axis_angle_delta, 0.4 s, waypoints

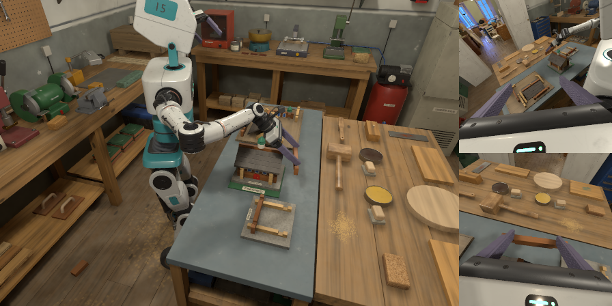R 583 -378 176, 71 -15 -69, -22 -98 -1, 112. L 241 278 486, 60 -62 -50, -76 -63 -12, 128. Base. Camera 231 -1329 881, 6 81 -59, 100 -7 1

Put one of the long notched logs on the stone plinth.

right position: -5.5 -13.7 0.4; rotation: 0.02 0.00 -1.00 5.2; gripper: 9.5
left position: 0.0 0.0 0.0; rotation: 0.64 -0.05 0.77 0.1
base: 0.0 0.0 0.0
